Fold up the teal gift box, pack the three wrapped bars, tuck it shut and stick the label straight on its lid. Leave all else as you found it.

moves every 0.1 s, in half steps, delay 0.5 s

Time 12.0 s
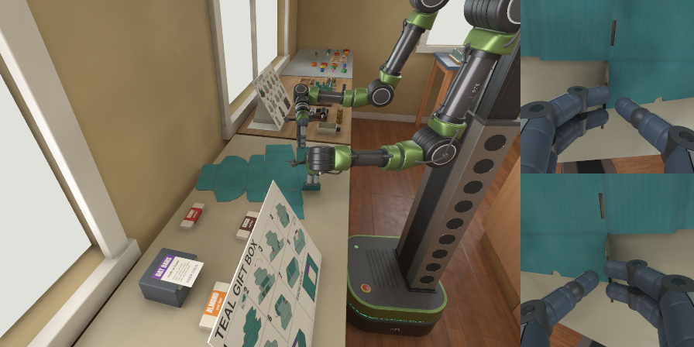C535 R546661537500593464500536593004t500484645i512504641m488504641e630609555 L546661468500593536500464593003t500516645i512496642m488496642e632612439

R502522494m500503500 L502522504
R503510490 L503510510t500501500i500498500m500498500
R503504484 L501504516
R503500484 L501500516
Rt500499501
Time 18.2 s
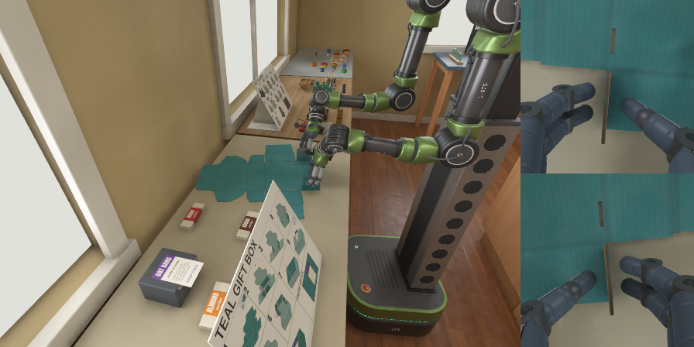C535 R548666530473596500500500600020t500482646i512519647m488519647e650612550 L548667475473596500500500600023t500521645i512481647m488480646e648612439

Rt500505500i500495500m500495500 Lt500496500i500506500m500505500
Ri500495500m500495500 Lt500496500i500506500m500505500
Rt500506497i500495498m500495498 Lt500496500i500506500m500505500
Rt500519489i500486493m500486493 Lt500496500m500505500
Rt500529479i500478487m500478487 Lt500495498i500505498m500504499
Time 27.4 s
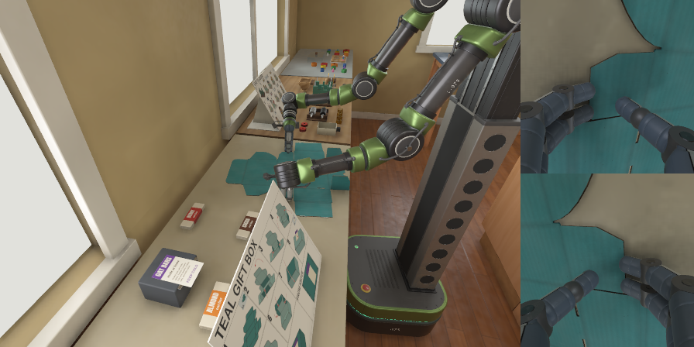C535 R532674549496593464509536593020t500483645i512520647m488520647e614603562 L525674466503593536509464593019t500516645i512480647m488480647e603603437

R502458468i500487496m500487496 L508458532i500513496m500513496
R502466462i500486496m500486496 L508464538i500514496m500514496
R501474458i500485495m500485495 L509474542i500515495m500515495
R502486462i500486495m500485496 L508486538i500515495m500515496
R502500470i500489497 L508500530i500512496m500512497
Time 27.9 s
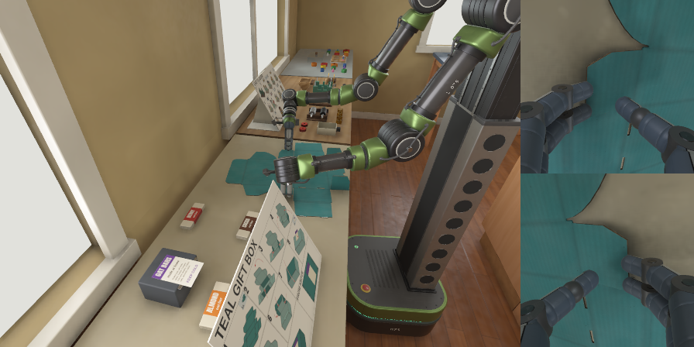C535 R532669548496593464509536593021t500483645i512522649m488522648e617604561 L524669467503593536508464593021t500516645i512478649m488478648e605604437

R504512500504500498500i500496500m500496500 L504512500498500498500i500505499
R508520534514500497500i500502502m500503502 L502520466486500501500i500499502m500498502
R509540552524500496500i500507504m500507504 L501540448476500502500i500494504m500493504
R509560551530500496500i500510505m500510505 L501562448470500502500i500491505m500490505
R508566534532500498500i500509504m500509504 L502566466468500502500i500491504m500490504
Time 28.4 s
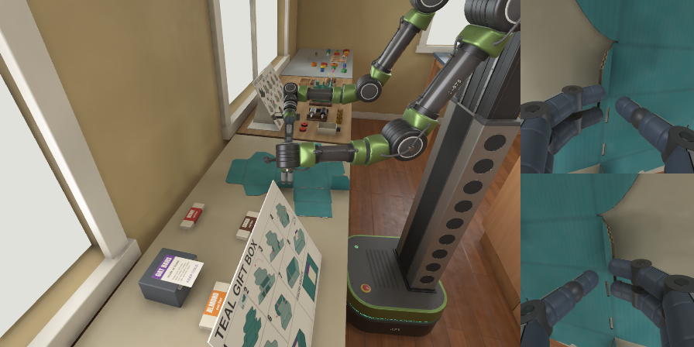C535 R531661542496593464508536593007t500483645i512507643m488507643e618605559 L525661473503593536509464593007t500516645i512492643m488493643e607605439

R505556516532500498500i500507502m500507502 L503556484468500504500i500493503m500493503
R504536502524500498500 L504534498476500504500i500495501m500496501
R504518494i500502500m500502500 L504520506
R501508488 L505508512
R499502484 L503504516
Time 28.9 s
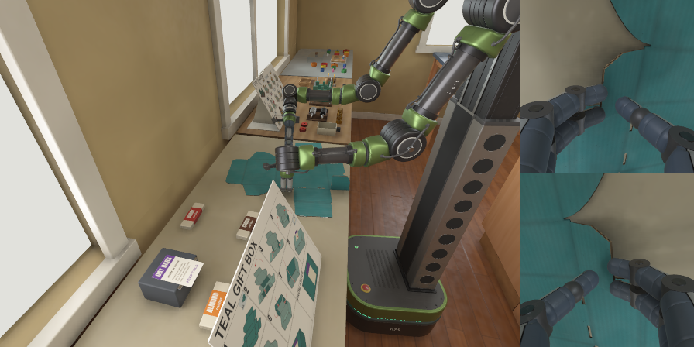C535 R532669549498597477509523597010t500483645i512510646m488510645e618605559 L524669465502597523509477597009t500516645i512490645m488490645e607605439

R499500486 L503500514
hold
hold
Li500501499
Li500502499
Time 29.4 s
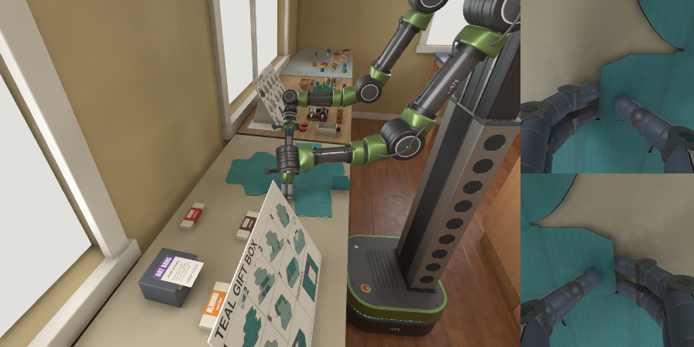C535 R533675550499599489509511599015t500483645i512515647m488515647e618605557 L525675465501599510509490599014t500516645i512484647m488485647e608605440

Ri500498499 Lm500502499
R502500498m500498499
L502500502
R502496496 L502496502
R502488496i500497500m500497500 L502488504
R501476492 L503476508
R501460486i500496499 L503462514m500503499
R500450476m500495498 L504450524i500504499m500504499
R500446462i500494498m500494498 L506446538
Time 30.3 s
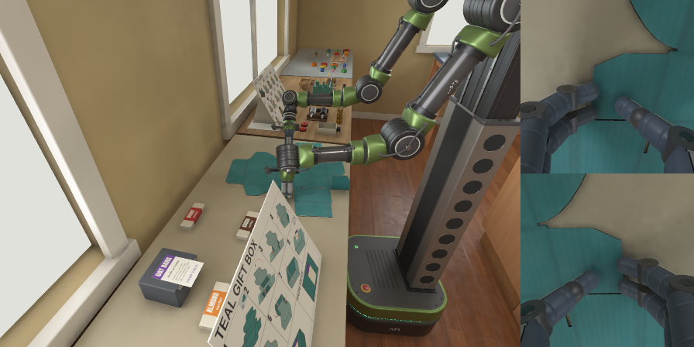C535 R532675548499599490509510599017t500483645i512517647m488517647e618605556 L525675467501599510509490599015t500516645i512484647m488484647e608605441

R499450448i500493498m500493498 L507448550i500507498m500507498
R496458436496500500500i500491497m500491497 L508458564504502500500i500509498m500509498
R495472428492500501500i500489497m500489497 L509472572508502499500i500511497m500511497
R495492422486500501500i500487496m500487496 L509490578514500497500i500513497m500513497
R495514422482500501500i500489497m500489497 L509512578520500497500i500513497m500513497
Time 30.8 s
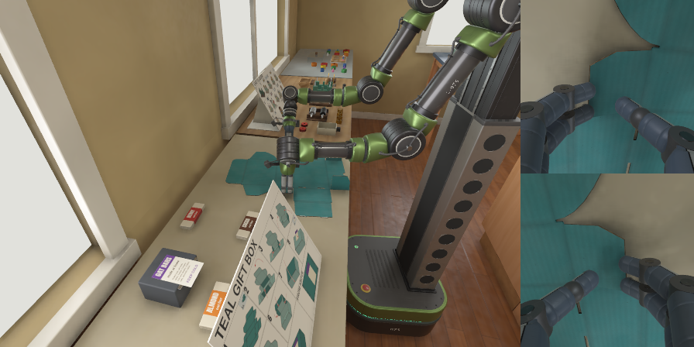C535 R532668546499600490510510599019t500483645i512520648m488520648e619606556 L525669469501600510509490599019t500516645i512480648m488480648e609606441

R495530430476500502500m500495500 L509532570524500496500
R496536440472500502500i500502502m500502502 L508538560528500496500i500498502m500499502
R499540452470500502500i500506504m500506504 L507542548530500498500i500493503m500494503
R499542460472500504500i500509504m500509504 L507542540528500498500i500491504m500491504
R500540468476500504500i500508503m500509504 L506540530524500498500i500491503m500492502
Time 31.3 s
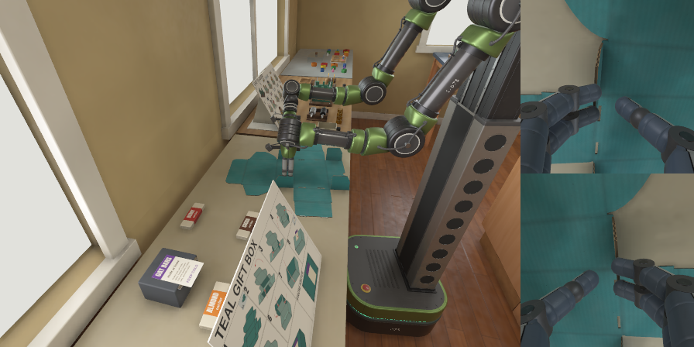C535 R531659534498599488509512599012t500483645i512512645m488512644e619606552 L526659480500599512509488599013t500516645i512486645m488486645e609606445

R500536476484500503500m500508502 L505534522516500499500i500494502m500493502
R501526486490500501500i500504501m500506502 L503528514i500495501
R501518492i500502500m500505501 L503518510i500496501
Lm500499500
R502498502 L502496498i500499500
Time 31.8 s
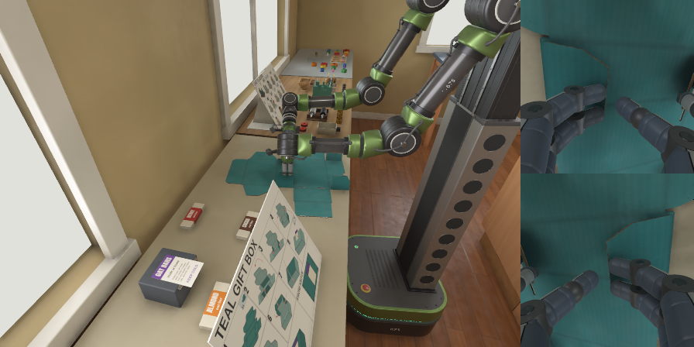C535 R530668521497595468509532594010t500483645i512511646m488511645e618606551 L527668494503595532509468594010t500516645i512489645m488490645e608606446

R503476510 L501478490502500500500
R505450522502500502500 L502450476
R512420535504500504500 L506422462498500504500
R527412550506500506500 L516410445494500506500
R545422571507500508500m500499500 L531422422493500509500
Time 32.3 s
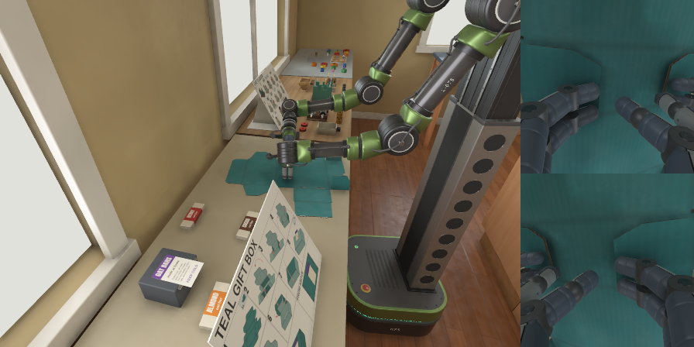C535 R529672518497593463509537592015t500483645i512515646m488516647e617605552 L528672497504593537509463593014t500516645i512484646m488485647e607605446

R558446590507500508500m500498499 L540444401495500508500
R569468602506500506500 L547470389495500508500i500501500
R571486608506500506500m500498499 L548486381494500506500
R571500610506500506500m500499500 L550500378494500506500
R569510612506500504500 L548510377494500506500
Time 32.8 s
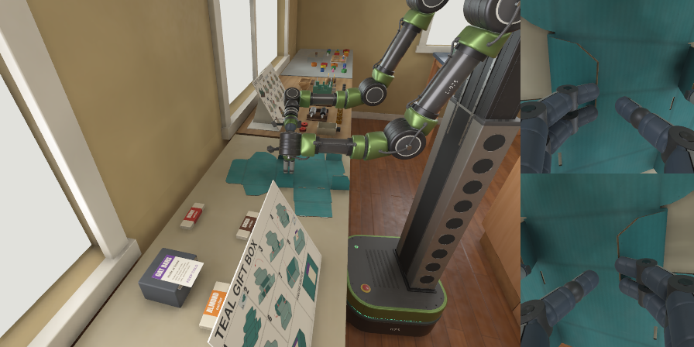C535 R532659525494594465508535593017t500483645i512516646m488518647e621607553 L529659490501593536510464593015t500516645i512484646m488484647e611607444

R568520614506500504500 L544522377
R563530612 L540530377496500502500
R557540611504500502500 L536540381
R551548599502500498500 L531546394498500498500
R535556570495500492500 L519556427503500492500
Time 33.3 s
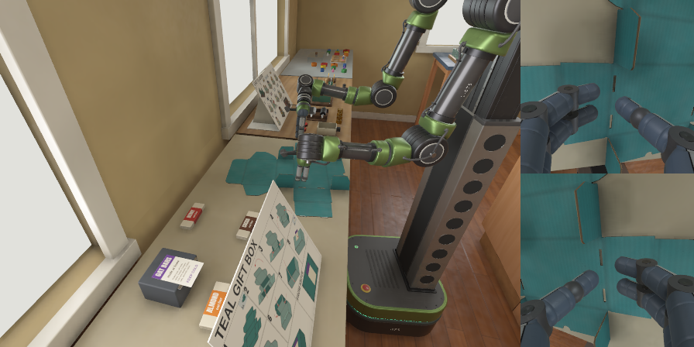C535 R546654547489594469506532595015t500483645i512516646m488516647e635610555 L538654465495595532512469594014t500516645i512485646m488484647e624610439

R519554539491498489500 L509554457507500488500
R505538516491498491500 L503538482
L502518494
R502504502
hold
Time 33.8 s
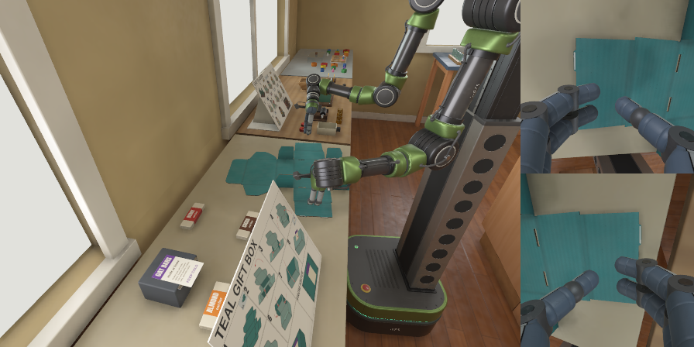C535 R558661570488595471506530595015t500483645i512516646m488516647e640611558 L546662440494595531512470595014t500516645i512485646m488484647e629611435

hold
hold
hold
hold
L498500498
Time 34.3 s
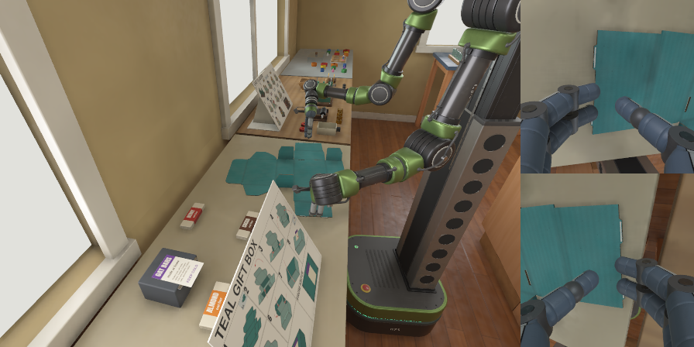C535 R559668574493594466507534594015t500483645i512516646m488516647e636610561 L547668437499594534510466594014t500516645i512485646m488484647e625610433

hold
hold
L502498500
hold
hold
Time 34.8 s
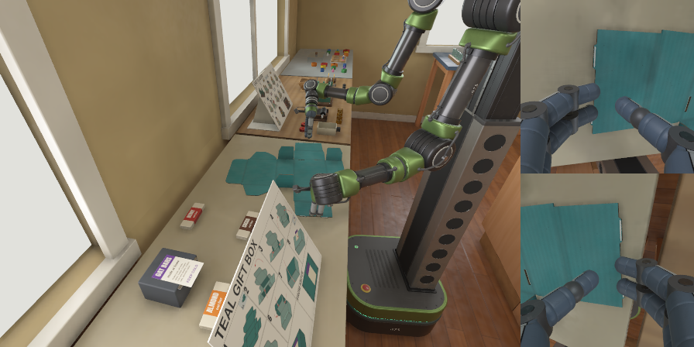C535 R559668574493594467507534594015t500483645i512516646m488516647e636610561 L547668437499594534510466594014t500516645i512485646m488484647e625610433

R500518500496500496500 L502518500504502494500
R500538502491500493500 L500538500507502490500
R500546502 L500544498
R500538502496500496500 L500538500504500496500
R502522500 L502522500
hold
R502504494 L504504506
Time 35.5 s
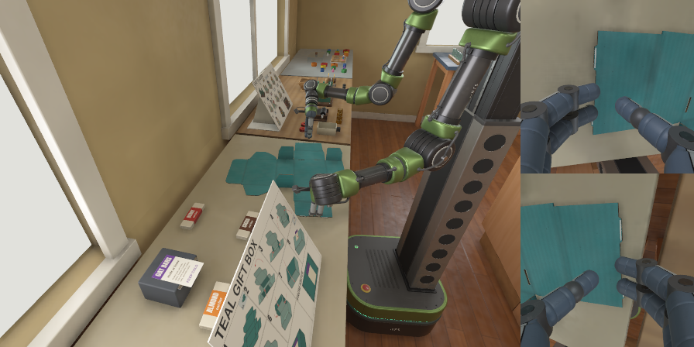C535 R559668574493594466507534594015t500483645i512516646m488516647e636610562 L546669437500594534510466593014t500516645i512485646m488484647e625610433

R501502486i500501501 L505504512i500498501
R499502480m500502501 L503504518m500498501
R499502478 L503504522
R501502482i500502501m500503501 L503504520i500497501
R501504484 L505504516m500498501
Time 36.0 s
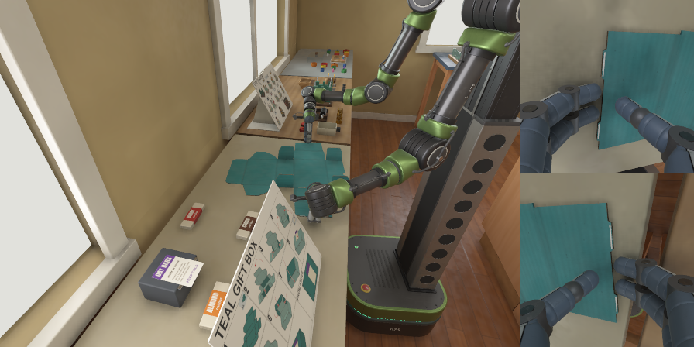C535 R559675574496593463508537592014t500483645i512515646m488514646e633609564 L546675437503593537509463592013t500516645i512486646m488486646e620609431

Lm500500501
R501506490 Li500501501m500501501
R501500492i500497500m500498500 L505502510i500502501m500502501
R501494492m500497500 L505494510i500503501m500503501
R501484490i500496500m500496500 L505484510i500504500
